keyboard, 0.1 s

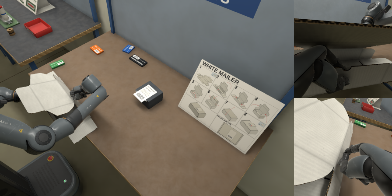R -381 886 685, -22 95 -23, -55 7 83, 0, tips 36 77 94, 30 110 120, 6 41 64, -13 38 60. L -569 906 678, 67 67 -33, -67 33 -67, 0, tips 17 -36 123, 24 -49 124, 6 -50 124, -13 -52 118. Base. Camera 1811, 0 78 63, 100 0 0

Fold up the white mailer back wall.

R> a2 f1 s3 i1 L> k1 j1
